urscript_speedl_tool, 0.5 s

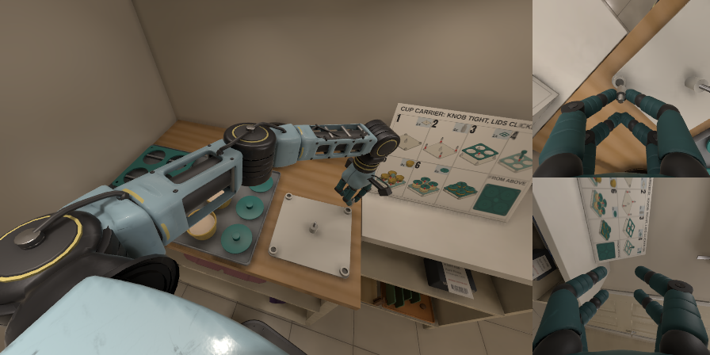R 538 381 83, 44 20 87, 9 -98 18, 36, tips 19 -26 131, 19 26 131, -19 26 131, -19 -26 131. L 253 517 374, -1 100 -1, -88 -1 -47, 8, tips 19 12 130, 19 -13 130, -19 -5 130, -19 5 130. Base. Head 32 49. Camera 1010, 0 75 66, 100 0 0

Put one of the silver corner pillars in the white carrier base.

speedl(in_tool([0.000, 0.000, 0.000, 0.00, 0.00, 0.00]), a=5) # right
rq_move(174) # right
set_thumb([0.000, 0.000, 0.000]) # right
set_index([0.000, 0.000, 0.000]) # right
set_middle([0.000, 0.000, 0.000]) # right
set_ring([0.000, 0.000, 0.000]) # right
speedl(in_tool([0.003, -0.004, 0.004, 0.00, 0.00, 0.00]), a=5) # left
rq_move(255) # left
set_thumb([0.000, 0.000, 0.000]) # left
set_index([0.000, 0.000, 0.000]) # left
set_middle([0.000, 0.000, 0.000]) # left
set_ring([0.000, 0.000, 0.000]) # left
set_base([0.000, 0.000, 0.000])
set_head([0.00, 0.00])
